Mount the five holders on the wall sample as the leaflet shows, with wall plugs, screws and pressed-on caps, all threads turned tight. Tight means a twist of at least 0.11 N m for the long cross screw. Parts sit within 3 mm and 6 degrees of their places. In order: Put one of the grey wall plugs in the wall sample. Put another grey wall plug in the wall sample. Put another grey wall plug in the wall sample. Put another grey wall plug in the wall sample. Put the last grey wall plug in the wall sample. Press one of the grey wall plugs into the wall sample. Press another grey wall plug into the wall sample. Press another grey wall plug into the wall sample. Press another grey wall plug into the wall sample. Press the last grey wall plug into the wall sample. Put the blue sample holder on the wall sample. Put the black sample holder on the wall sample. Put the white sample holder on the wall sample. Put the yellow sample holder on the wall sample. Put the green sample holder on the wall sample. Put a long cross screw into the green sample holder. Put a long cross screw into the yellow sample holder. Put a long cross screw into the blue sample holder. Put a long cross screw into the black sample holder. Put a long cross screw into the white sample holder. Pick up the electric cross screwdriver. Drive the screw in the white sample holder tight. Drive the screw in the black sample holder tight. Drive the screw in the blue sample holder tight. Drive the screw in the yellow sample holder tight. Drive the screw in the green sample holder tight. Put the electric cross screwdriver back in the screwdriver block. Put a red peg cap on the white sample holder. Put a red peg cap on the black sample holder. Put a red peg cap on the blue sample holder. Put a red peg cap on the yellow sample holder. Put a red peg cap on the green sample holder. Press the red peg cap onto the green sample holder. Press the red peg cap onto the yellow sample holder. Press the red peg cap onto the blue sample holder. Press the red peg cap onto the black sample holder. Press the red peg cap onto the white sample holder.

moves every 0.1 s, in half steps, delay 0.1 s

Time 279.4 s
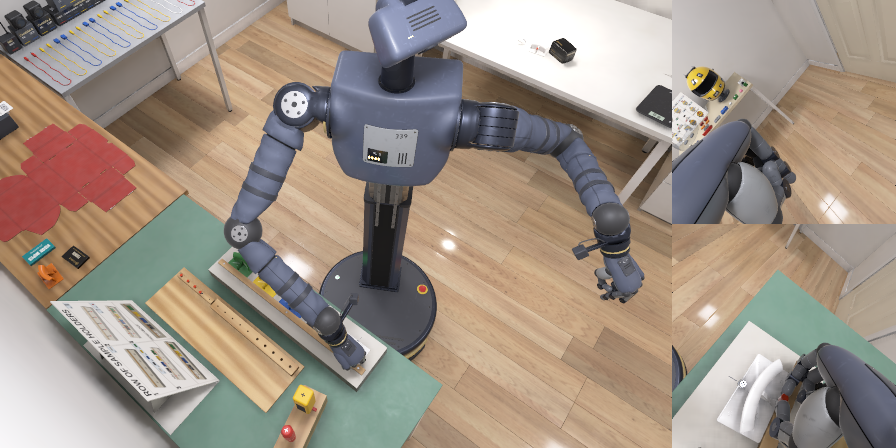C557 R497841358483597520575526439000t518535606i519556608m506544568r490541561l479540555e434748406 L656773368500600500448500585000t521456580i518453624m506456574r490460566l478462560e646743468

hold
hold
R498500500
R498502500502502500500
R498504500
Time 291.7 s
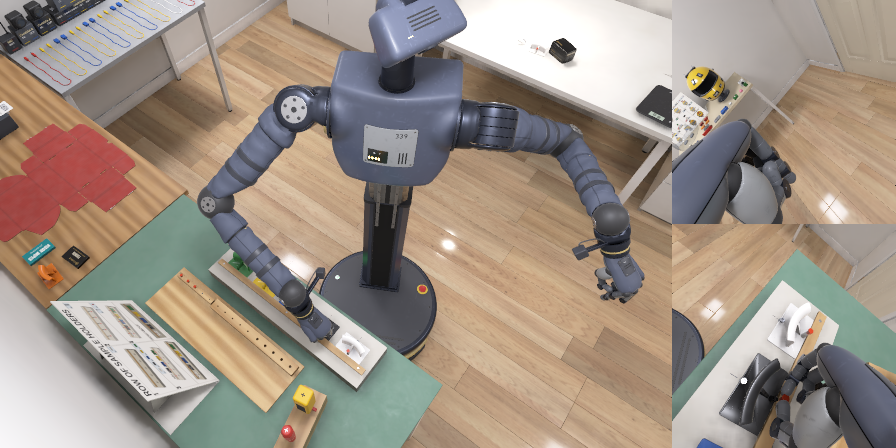C557 R474838377481596521575528439000t518536606i519556608m507544569r490541561l478540555e414749429 L655773368500600500448500585000t521456580i518453624m506456574r490460566l478462560e646743468

R500500500
hold
R500502500
R502510500498502494500
R504516498494502490500
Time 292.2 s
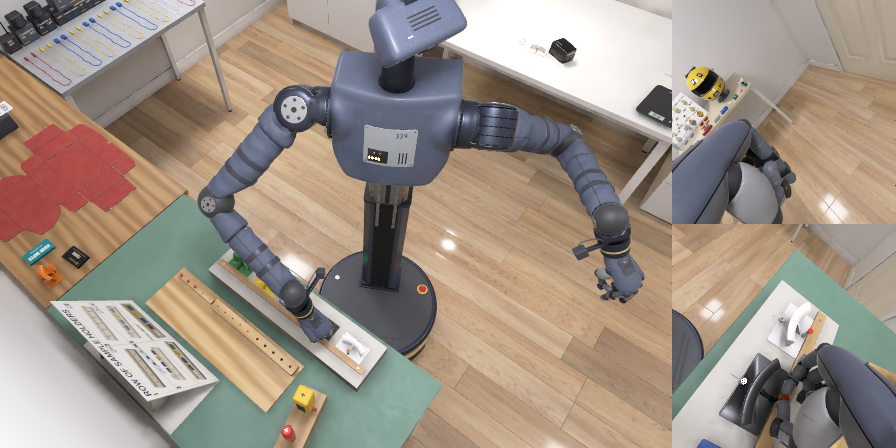C557 R474839377482596521575527439000t518536606i519556608m507544569r490541561l478540555e414749430 L656773368500600500448500585000t521456580i518453624m506456574r490460566l478462560e646743468

R502514498
R500508500
R500502500500500498500
R500500500
hold
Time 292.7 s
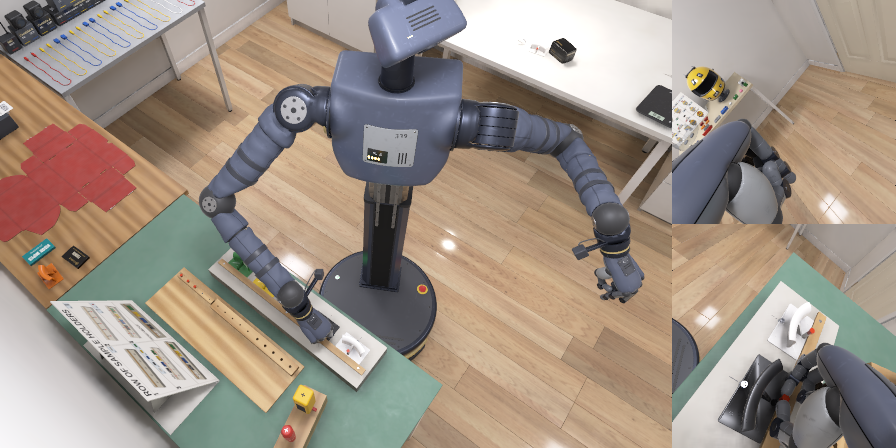C557 R475841376487597519575522438000t518536606i519556608m507544569r490541561l478540555e414750431 L656773368500600500448500585000t521456580i518453624m506456574r490460566l478462560e646743468

hold
R500502500498500502500
hold
R500502500498500502500
R500502500
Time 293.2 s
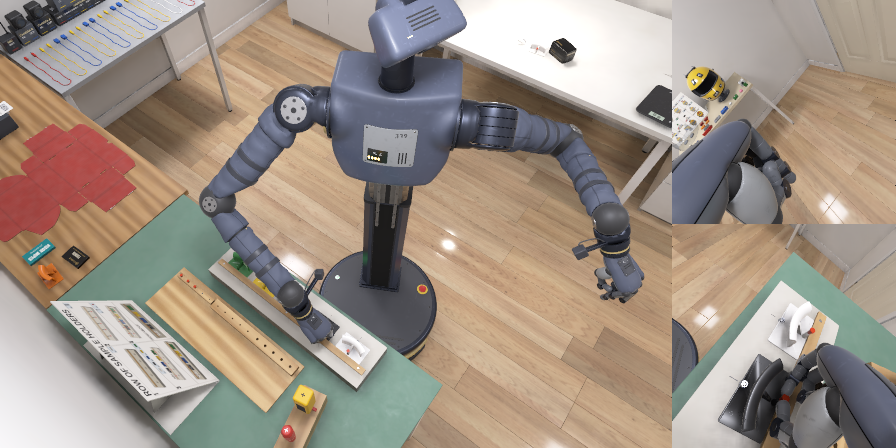C557 R475842376486597518575522438000t518536606i519556608m507544569r490541561l478540555e414750431 L656773368500600500448500585000t521456580i518453624m506456574r490460566l478462560e646743468

R500502502
R498502502
R496502502
hold
R498502502
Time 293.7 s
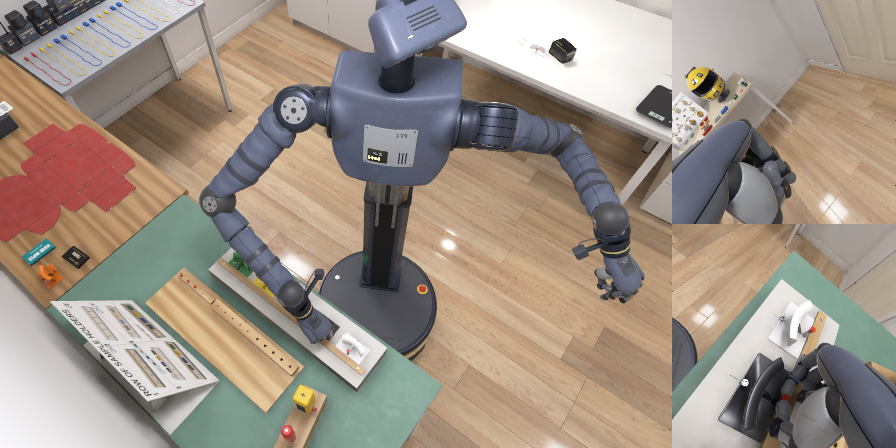C557 R474842377485597517575522438000t518536606i519556608m507544569r490541561l478540555e414750431 L656773368500600500448500585000t521456580i518453624m506456574r490460566l478462560e646743468

R498502502
R498502502
R498502502
hold
hold
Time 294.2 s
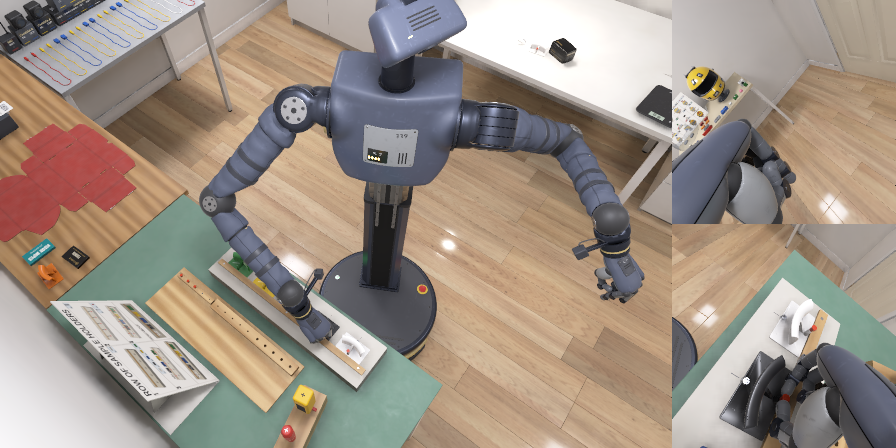C557 R474843377485597517575522438000t518536606i519556608m507544569r490541561l478540555e414750431 L656773368500600500448500585000t521456580i518453624m506456574r490460566l478462560e646743468

hold
R500502500496500494500
R498502500490500488500
R496502502486500486500
R498500502486500482500
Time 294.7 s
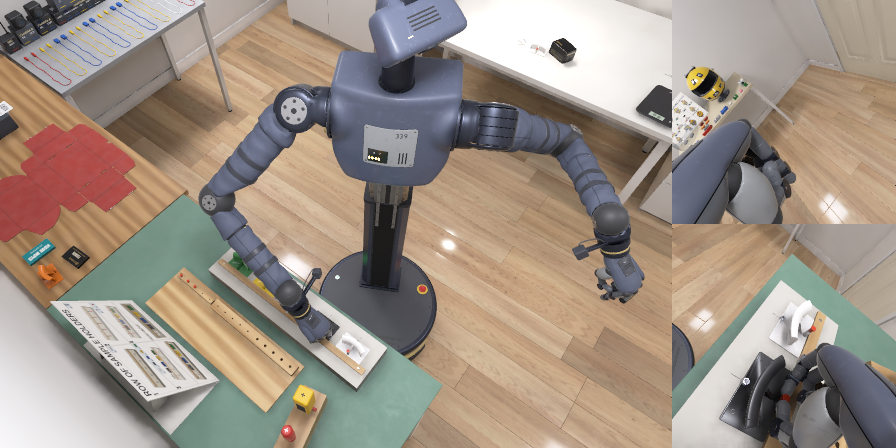C557 R474843377491599513576515437000t518536606i519556608m507544569r490541561l478540555e412750434 L656773368500600500448500585000t521456580i518453624m506456574r490460566l478462560e646743468

R500500502486498482500
R500502502486500484500
R498502500490500490500
hold
hold
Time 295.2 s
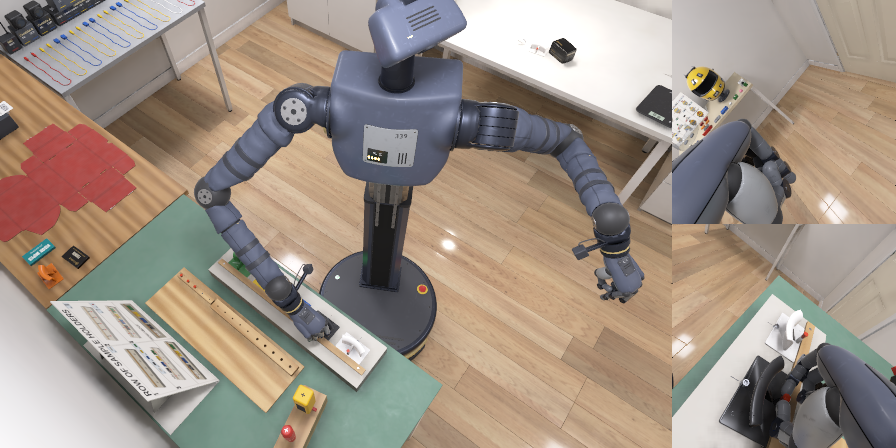C557 R474843377504600502577498437000t518536606i519556608m507544569r490541561l478540555e410749437 L656773368500600500448500585000t521456580i518453624m506456574r490460566l478462560e646743468

hold
Rt500501500
Rt501500500i500499500
Rt500498500i500502500
Rt500497501i500503500
Rt500496500i500504499
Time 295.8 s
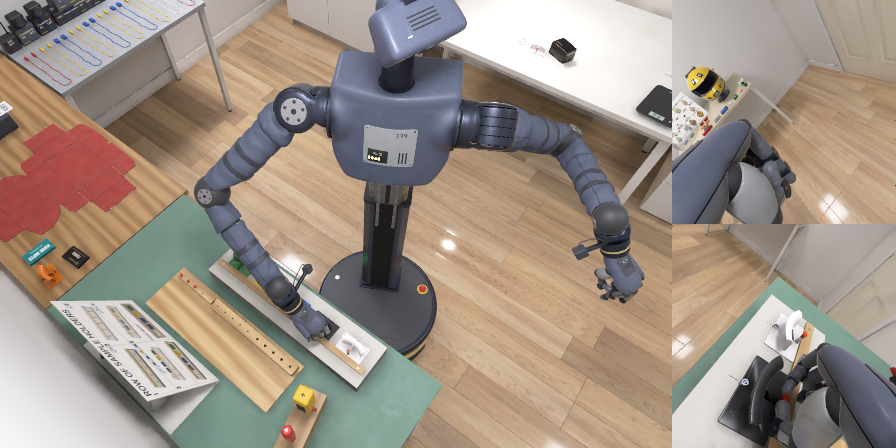C557 R474843377504600502577498437001t518534606i518557608m507544569r490541561l478540555e410749437 L656773368500600500448500585000t521456580i518453624m506456574r490460566l478462560e646743468

hold
Ri499503500m500500503r500500502l500500502
Rm500500504
R500494500m500500504
R500482500i500501500r500500502l500500502
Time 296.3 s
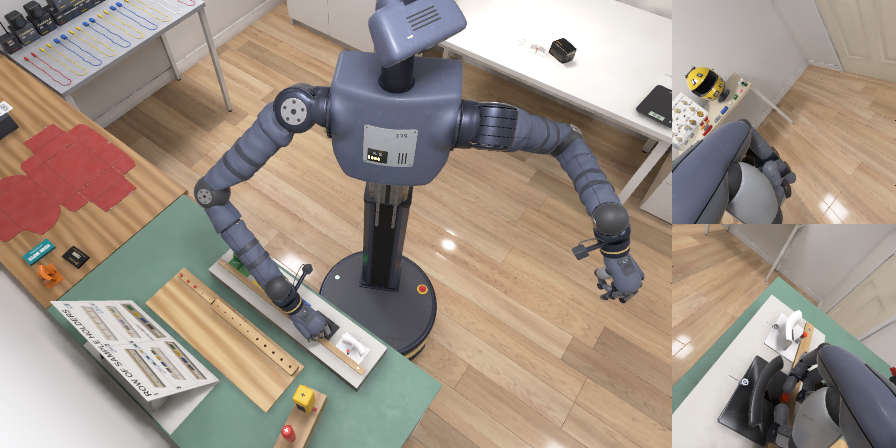C557 R474843377504600502577498437006t518531606i518562608m507544572r490541563l478540557e410749437 L656773368500600500448500585000t521456580i518453624m506456574r490460566l478462560e646743468

R500468500m500500502
R500456500r500500502
R500460502l501500501
Rr500499501
R500496500r500499501
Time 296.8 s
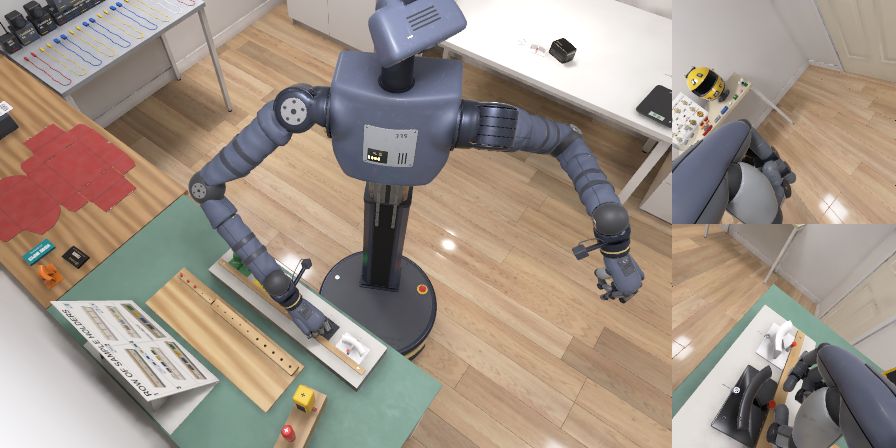C557 R474834377504600502577498437007t518531606i518563608m507543574r490541565l479540559e407745439 L656773368500600500448500585000t521456580i518453624m506456574r490460566l478462560e646743468

Rl500499501
hold
R494484502500504500500t499501500i500498500
R482454508500508500500t500506498i501494497m500500498r500500498l500500498
R458434519500520500500t500503499i501498499m499500500r499500500l500500499
R429432532500538500500t501508497i501494497m500500498r500501498l500501498
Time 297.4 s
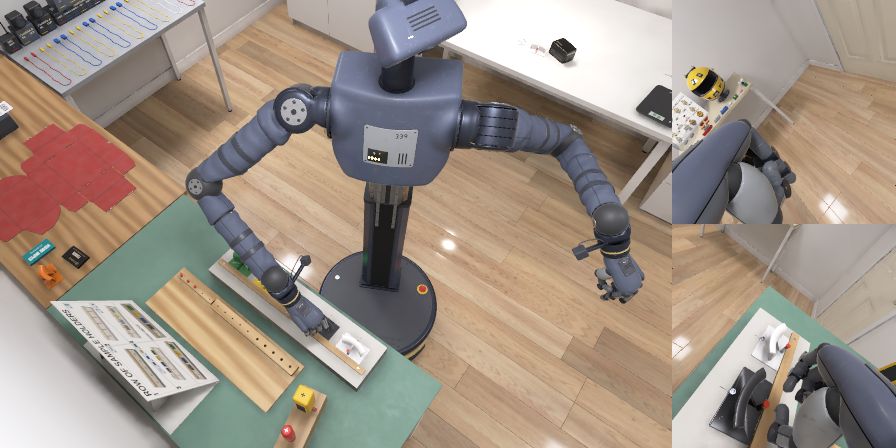C557 R472827378504600502574498433002t518534605i518559606m507543573r490540565l478539559e402741445 L656773368500600500448500585000t521456580i518453624m506456574r490460566l478462560e646743468

R409446542500552500500t499498502i499502502m500500502r500500501l500500501
R401462544500560502500
R403478542500564502500m500500502r500500502
R407490540500566502500t500498501
R411496538500566502500
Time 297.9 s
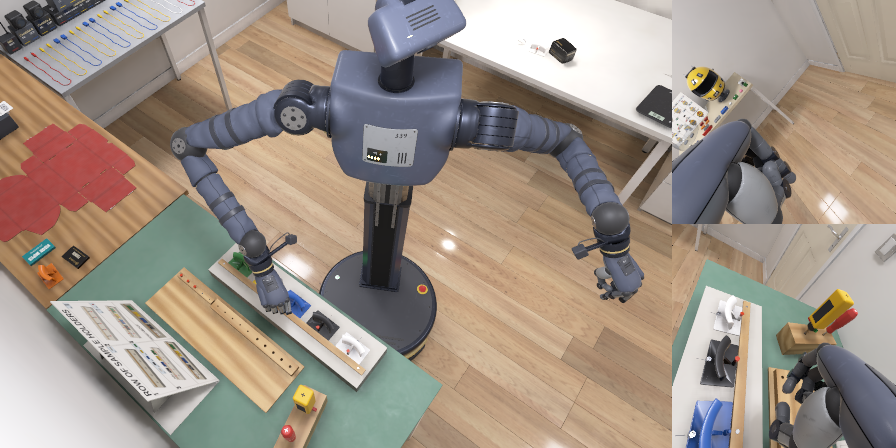C557 R447816388504600500530499405003t517533606i518561608m506543574r490540566l478539559e395728469 L655773368500600500448500585000t521456580i518453624m506456574r490460566l478462560e646743468

R415502536500566502500
R417506534500568502500e497476530
R417510534502568502500
R417512534502566502500
R419514536502566502500
